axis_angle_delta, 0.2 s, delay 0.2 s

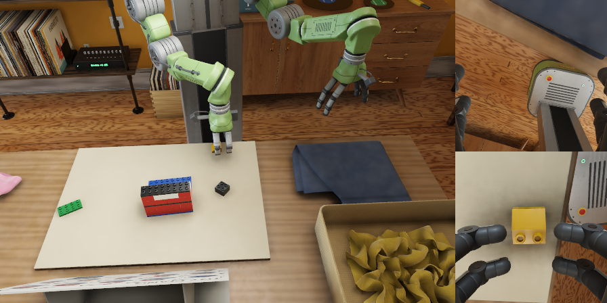R 401 -60 27, 1 0 -100, -99 12 -1, 41, tips 18 -29 130, 18 28 130, -18 28 130, -18 -28 130. L 427 327 143, 0 0 -100, 20 -98 0, 126, tips 18 74 147, 18 -74 147, -18 -74 147, -18 74 147. Base. Camera 1218 -214 824, -69 15 -71, 23 97 -2

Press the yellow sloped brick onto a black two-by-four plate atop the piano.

right position: 0.0 0.0 -0.1; gripper: 3.0; thumb: 0.0 0.6 0.0; index: 0.0 -0.5 0.0; middle: 0.0 -0.5 0.0; ring: 0.0 0.5 0.0
left rotation: -0.44 0.90 -0.02 0.1
base: 0.0 0.0 0.0
